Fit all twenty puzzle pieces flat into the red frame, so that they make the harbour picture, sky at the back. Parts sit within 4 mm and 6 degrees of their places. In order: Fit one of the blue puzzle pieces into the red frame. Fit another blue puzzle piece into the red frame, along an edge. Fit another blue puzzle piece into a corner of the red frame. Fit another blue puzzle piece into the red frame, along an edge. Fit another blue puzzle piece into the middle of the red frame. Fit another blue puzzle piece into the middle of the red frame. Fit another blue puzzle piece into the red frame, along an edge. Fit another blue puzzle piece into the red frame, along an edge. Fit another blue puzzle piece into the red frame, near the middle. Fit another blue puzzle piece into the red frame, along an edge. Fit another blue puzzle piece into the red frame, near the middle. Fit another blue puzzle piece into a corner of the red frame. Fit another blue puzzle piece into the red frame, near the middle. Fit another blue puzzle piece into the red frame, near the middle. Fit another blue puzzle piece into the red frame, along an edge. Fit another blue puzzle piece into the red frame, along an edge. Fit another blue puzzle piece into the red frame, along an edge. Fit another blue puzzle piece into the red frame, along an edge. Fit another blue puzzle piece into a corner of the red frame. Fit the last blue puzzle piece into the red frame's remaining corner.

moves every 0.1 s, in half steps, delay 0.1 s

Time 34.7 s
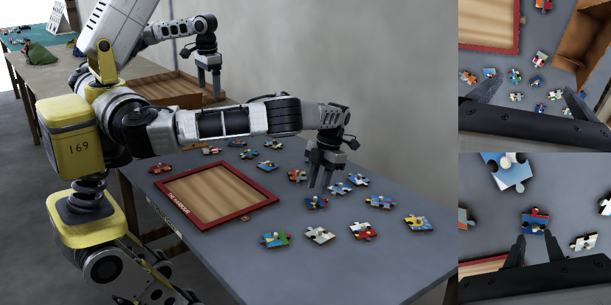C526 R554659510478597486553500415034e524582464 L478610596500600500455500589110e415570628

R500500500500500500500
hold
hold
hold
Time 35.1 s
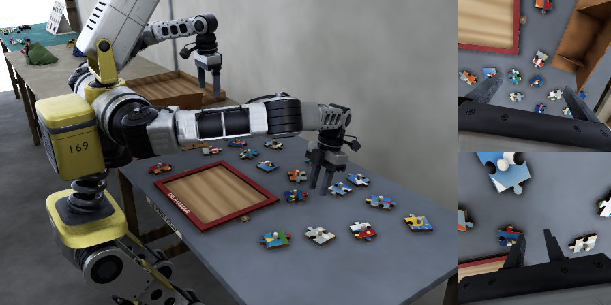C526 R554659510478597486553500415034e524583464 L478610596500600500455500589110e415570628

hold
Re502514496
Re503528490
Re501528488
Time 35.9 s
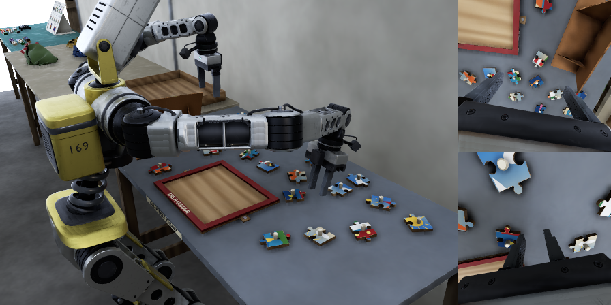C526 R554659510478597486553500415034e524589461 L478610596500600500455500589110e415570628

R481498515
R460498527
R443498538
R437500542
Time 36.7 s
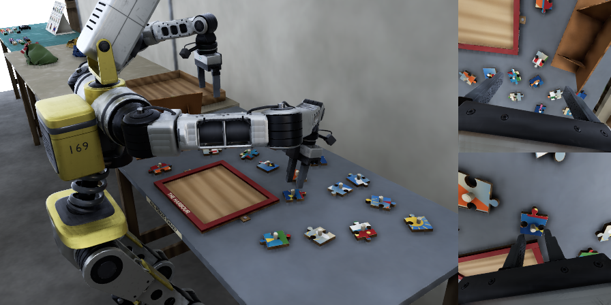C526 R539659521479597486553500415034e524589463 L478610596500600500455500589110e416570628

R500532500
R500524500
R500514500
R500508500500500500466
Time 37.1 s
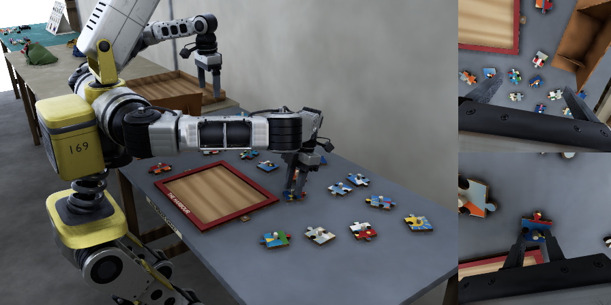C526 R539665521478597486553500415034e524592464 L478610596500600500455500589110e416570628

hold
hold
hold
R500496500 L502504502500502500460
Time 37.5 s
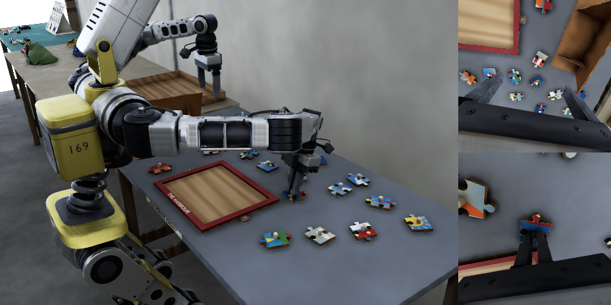C526 R539665521478597486553500415010e524592464 L478610596500600500455500589110e416570628

R500470500500496500500 L507522509498510504460
R492444499500492500500 L517546517498520506460
R454438505500486500500 L526570526497532510464
R411450510500484500500 L532588532495540512500
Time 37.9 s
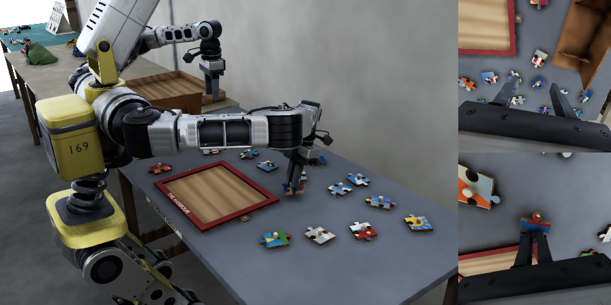C526 R537658521479597486557500418010e524589463 L481617598497600499465500594044e417573629

R387470512498482500500 L536596535497542514500
R377488511498482502500 L535596537499544514500e547538483
R371500513500482502500 L537596537499544514500e546538479
R371502513500482502500 L537594539501542512500e552542474
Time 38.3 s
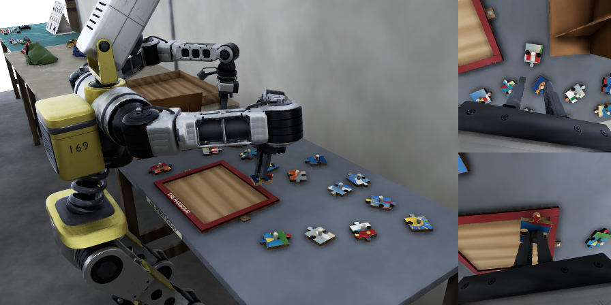C526 R509652524482597482569499427010e524585463 L489640607484599499501501600034e429584625

R371500513500480502500 L537588537501540512500e552538468
R371500513500480502500 L535576537503538510500
R371502513500482502500e492496578 L530554530503530508500
R373504513500482502500 L522534522502520504500
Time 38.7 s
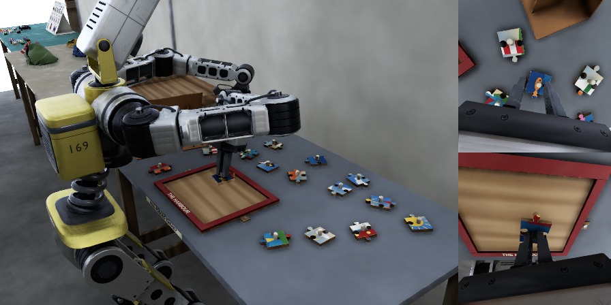C526 R481652528485597479578499438010e523584477 L497657614476597506528501596034e439592618

R379508511500484502500 L513514511
R391512510500486502500 L504504504502502500500
R419518508500488502500
R449524506502492500500
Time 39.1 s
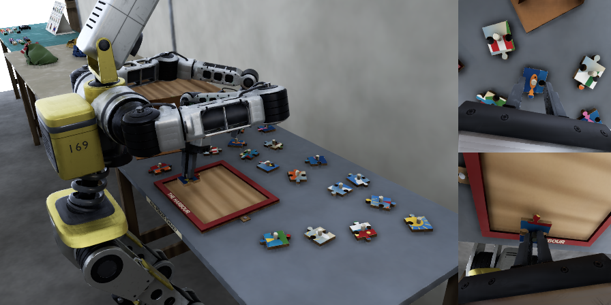C526 R460654530486597478584499446010e520586492 L498659616475597508532501595034e441593616

R478532502502496500500
R494536502
R500524500
R500508500
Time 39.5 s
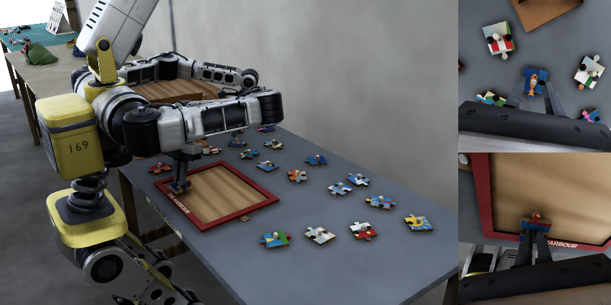C526 R456661530487597478586500449010e517590499 L498659616475597508532500595034e441593616

hold
hold
R502500500504504496500 L500516500
R502500498510508495500 L500530500
R502500498508506497500 L500530500
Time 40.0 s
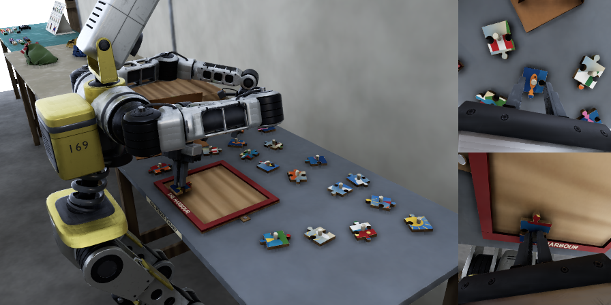C526 R456661530488597479585500448010e518591499 L498660616475597508531500595034e441594616

L502522500
L500514500
R500504500 L500506500
R500508500 L500502500
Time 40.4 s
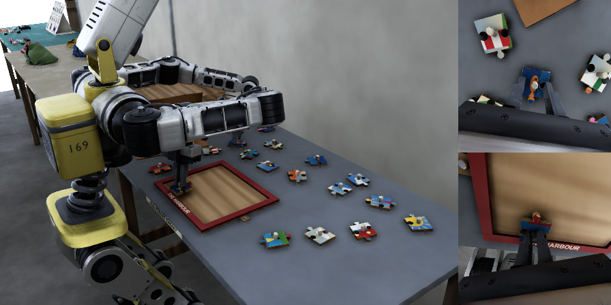C526 R456661530489598483584500446010e518590497 L498665616475597508532501595034e442596615

R498512500
R500512500
R500512498
Re498496504
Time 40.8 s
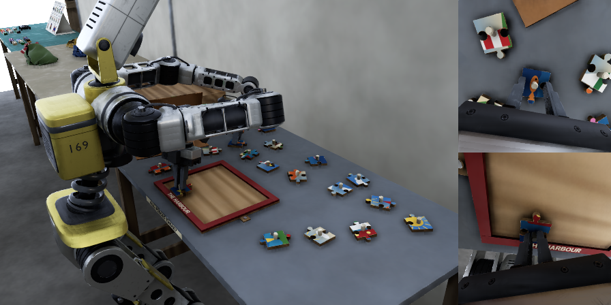C526 R456663530489598483584500446010e518591498 L498665616475597508532500595034e442597615

hold
hold
hold
R500502500500500500524 L500500500502500498466
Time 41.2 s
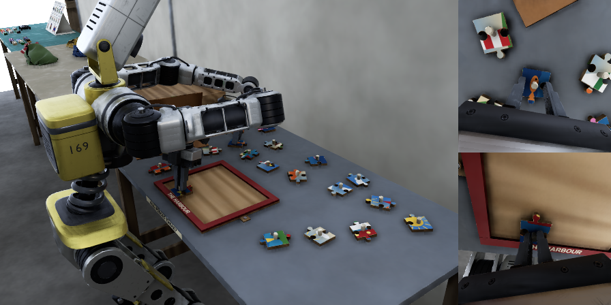C526 R456664530489598483584500446010e518591498 L498665616475597508532501595034e442597615

R500496500 L500496500502502498500
R500472500500506498500 L500472500500506500500
R510448501502512498500 L496448494500512500500
R546444499504516498500 L476440466500518500500
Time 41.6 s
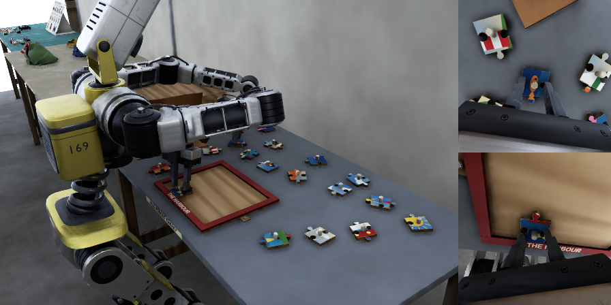C526 R456662530489598483583500444034e518589498 L498663616476597509534500594034e441596616

R588454500504518496500 L457448435500522500500
R612474500504520496500 L444468414500524502500e470472522
R620490501502522496500 L439488405500524502500e479478515
R622500499502522496500 L435498403498522502500e489490507
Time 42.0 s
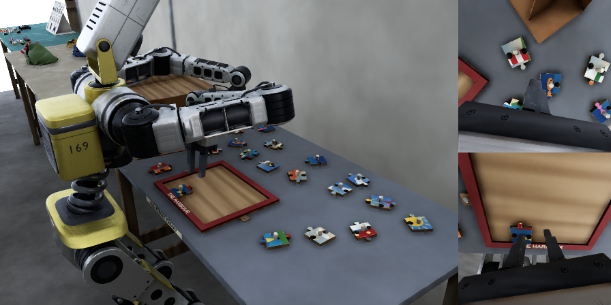C526 R472652530489599488575500434034e523583482 L490652604478597513548499588000e435589621

R622502499504520496500 L435502401498522502500e498500502
R622500501504520494500 L435500399498524502500e506500494
R622500501502522494500e499504456 L435500399498524502500e519500487
R622500501502522496500e498502468 L435502401500524502500e530502480
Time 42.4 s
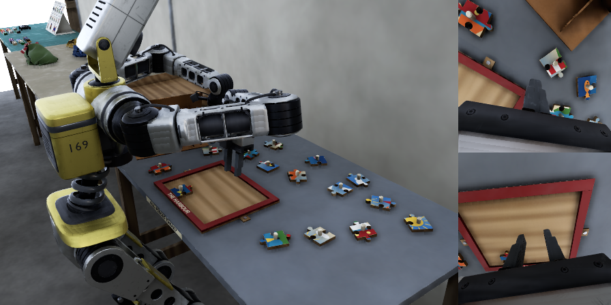C526 R499652529490599493563501422034e524583465 L476652583481597516563499578000e434587622

R622498501502520494500e499498480 L435500399500524500500e536500473
R620504499502520494500e499504490 L433504399498524502500e547506461
R622502501502522494500 L437502401498524502500
R622502501502522494500 L441508407498522500500
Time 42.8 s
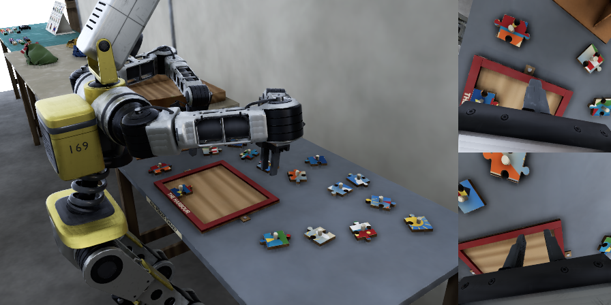C526 R525652529492600496550500413034e524584460 L462652561484597520576499565000e442588615

R622502501502520494500 L446514418500520500500
R622502501503520492500 L460520439500516502500
R620506503503522492500 L477522462498510502500
R612516504502520494500 L489530483
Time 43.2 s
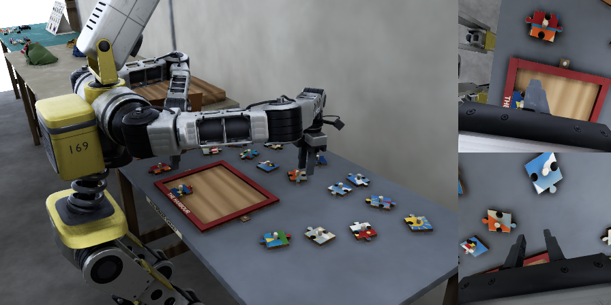C526 R552652528495600498535500406034e524586465 L450655544487597523585499553000e452591603

R598524505500518494500 L496536496
R570530503500514494500 L500526500500500500500
R540530503500508496500
R518520503
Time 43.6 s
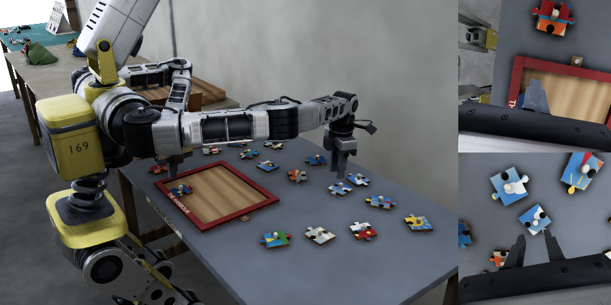C526 R573656528498600500522500402034e524591477 L449661542487597522586500551000e453595601

hold
R500500502500500498500
hold
hold
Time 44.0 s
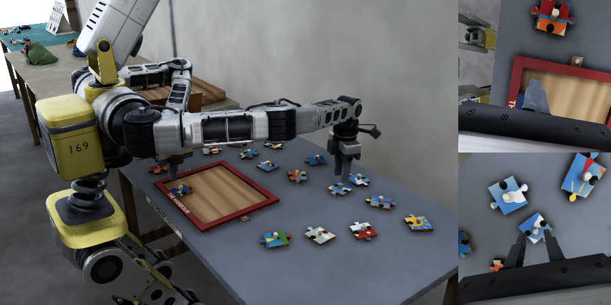C526 R575659528499600500521500402034e523593480 L449661542487597522586500551000e453595601

L504472506500500500534
L511448517
L534450551
L558464588
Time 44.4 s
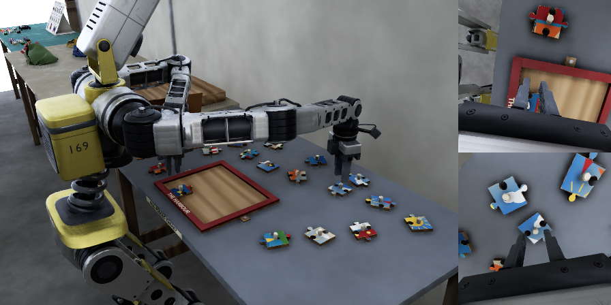C526 R575659528500600500521500402034e523593480 L450655544487597522586499551033e452591603

L569476605
L570484607
L572486608
L570486609e455484535
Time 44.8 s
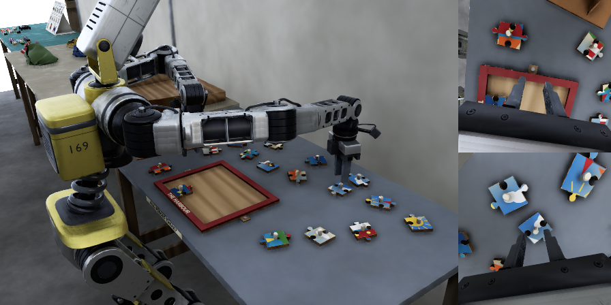C526 R575659528500600500521500402034e523593480 L464649564487597522586500551034e440586617

L570488609e468486522
L572488608e479494515
L572488608e492498505
L570488607e502494498
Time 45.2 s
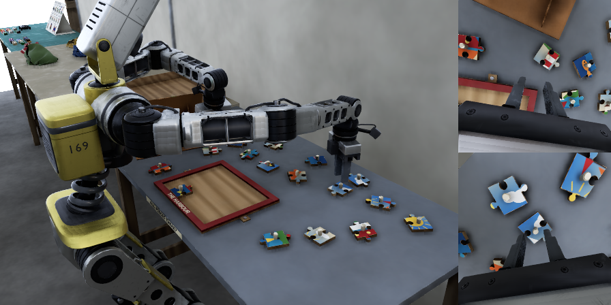C526 R575659528500600500521500402034e523593480 L482646591487597521586500552034e432584623

L567490601
L562490591
L547492568
L531496544
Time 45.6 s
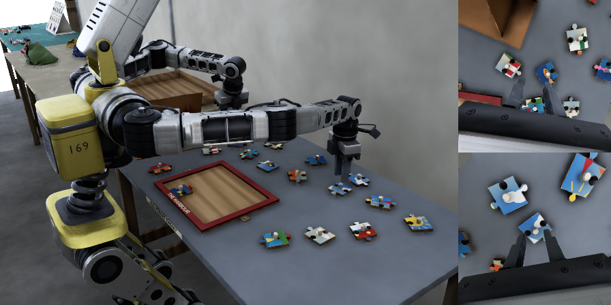C526 R575659528500600500521500402034e523593480 L494644610487597521586500552034e434584622

L517500521
hold
hold
L500500498
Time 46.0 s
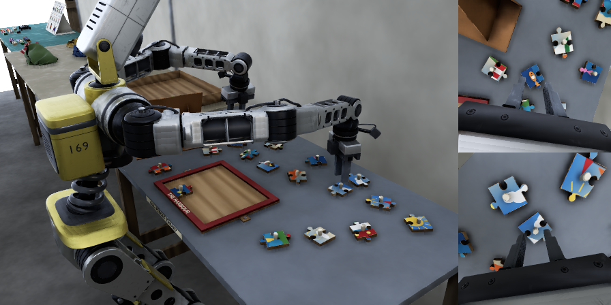C526 R575659528500600500521500402034e523593480 L498643616487597522586500551034e435584620

hold
hold
R500516500
R500532498500500498500
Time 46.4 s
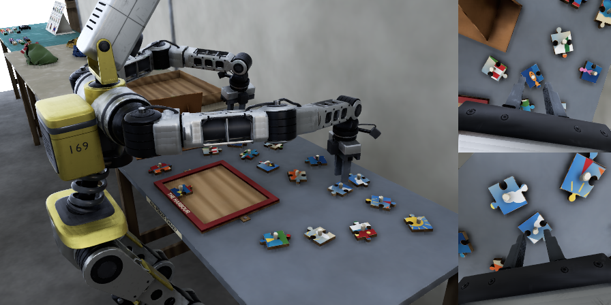C526 R575659528500600500521500402034e523593480 L498643616487597522586500551034e435584620

R500534498 L502500500500500502500
R500526498
R500514500
R500508500500500500466
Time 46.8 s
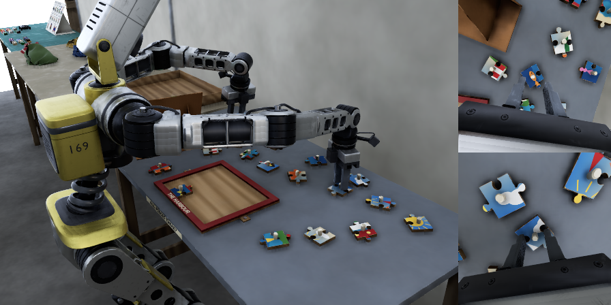C526 R575665528500600500521500402034e523596480 L499643616487597522586500551034e436584620

hold
hold
hold
R500496500 L500504500500498500500
R500472500 L500520500500482500500
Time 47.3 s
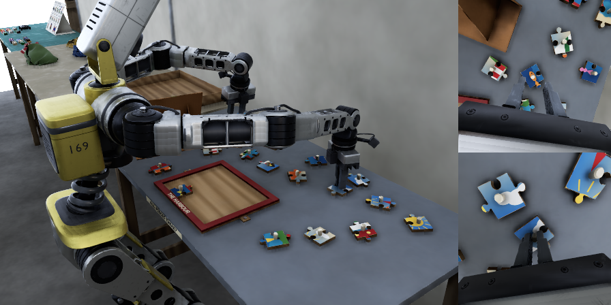C526 R575666528500600500521500402010e523596480 L498643616487597522586500551034e436584620

R494446502500502500500 L500536500500464500500
R463440507 L498550498500450500500
R429446511500502500500e506454446 L498558498500444500500e515526491
R403464513 L500550498500452500500
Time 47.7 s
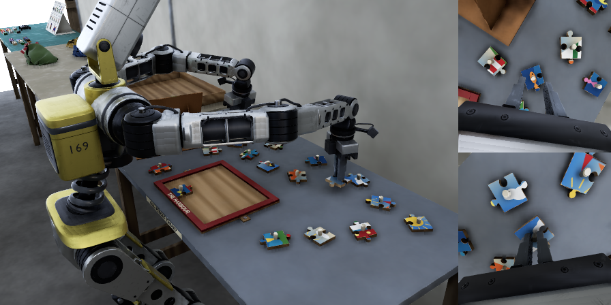C526 R572657529501600500520500402010e524591476 L498650616482597518571500570034e438589619

R387484516500502502500 L502534500500464498500
R378498517 L500520500500480500500
R376500519500504502500
R378500519 L500500500
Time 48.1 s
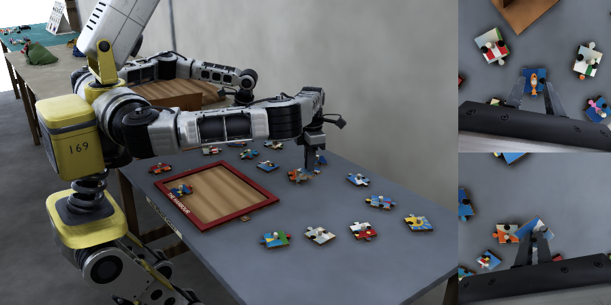C526 R549652532501600500519500402010e524585465 L498658616477597512549500587034e440593617

R378500519500502502500
R376502519500502502500e499486516
R378502519500502502500
R384508518500502502500
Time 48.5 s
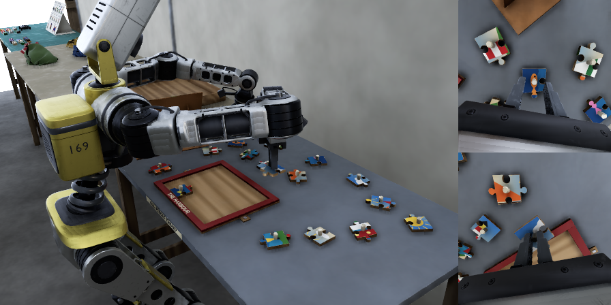C526 R523652537501600500517500401010e524582466 L498658616477597512549501587034e440593616

R395514516500502502500
R421520512
R449522508
R474530502
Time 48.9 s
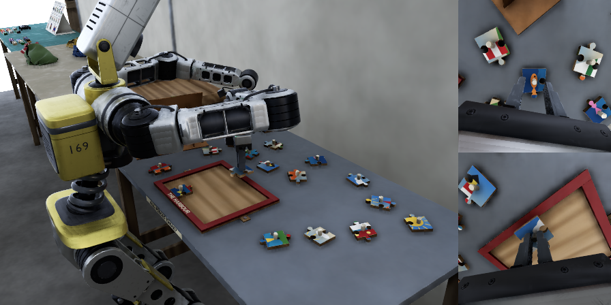C526 R501655540501600500516500401010e524582474 L498658616477597512549501587034e440593616

R492538501
R500528500
R500510500
hold
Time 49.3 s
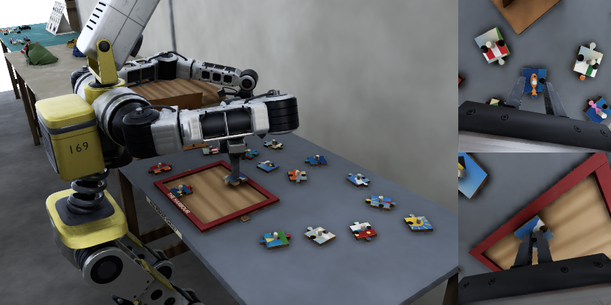C526 R498661541500600500515500401010e524586477 L498658616477597512549500587034e440593617

R500500500
hold
R500502500500502500500 L500512500
R502502498 L500528502500500498500
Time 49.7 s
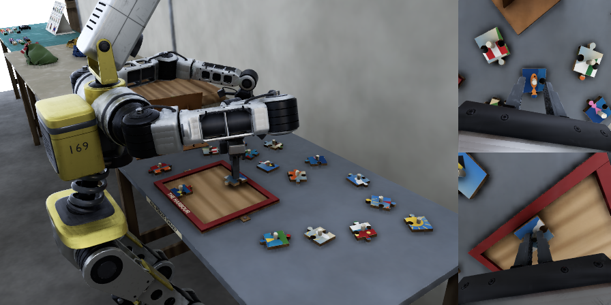C526 R498661541500600500515500401010e524586477 L498658616477597512549500587034e440593617

R502504498 L500532502
L500524502
R500506500 L502516500
R500510500
